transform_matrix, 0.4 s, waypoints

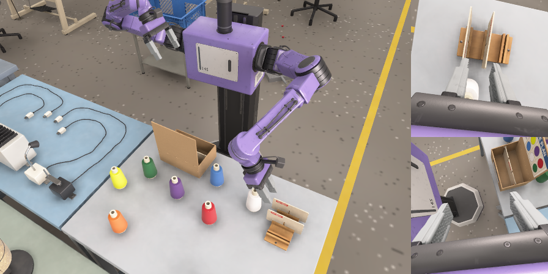R 293 -131 386, 9 52 -85, 99 -16 0, 94. L 577 415 136, 2 49 -87, 100 -4 -1, 36. Base. Camera 1154 535 1007, -59 -36 -72, -47 88 -5
right matrix: 0.139 0.987 0.085 0.293 0.837 -0.163 0.522 -0.131 0.529 -0.001 -0.848 0.386; gripper: 0.094
left matrix: 0.042 0.999 0.017 0.577 0.871 -0.045 0.489 0.415 0.490 -0.006 -0.872 0.136; gripper: 0.036
base: 0.000 0.000 0.000

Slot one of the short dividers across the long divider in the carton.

right matrix: 0.139 0.987 0.084 0.293 0.837 -0.163 0.523 -0.131 0.529 -0.002 -0.848 0.386
left matrix: 0.039 0.999 0.023 0.595 0.868 -0.045 0.495 0.450 0.496 0.001 -0.868 0.113
